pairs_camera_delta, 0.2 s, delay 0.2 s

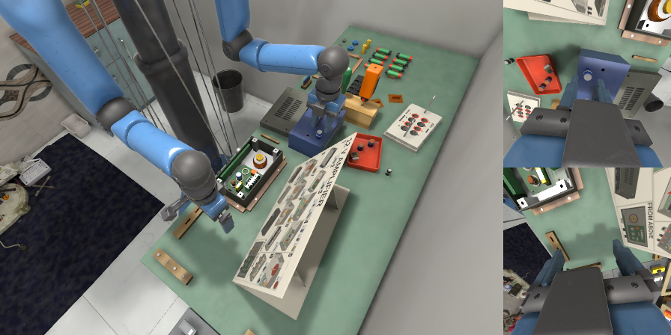R -96 126 694, 9 55 83, 72 54 -43, 94. L 219 -134 823, 9 54 83, -80 -45 39, 34. Base. Camera 780, -9 -54 -83

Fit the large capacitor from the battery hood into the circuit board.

R: position x=+0 y=+0 z=+0 | L: position x=-1 y=+5 z=+8 | base forward=+0 left=+0 turn_left=+0.0
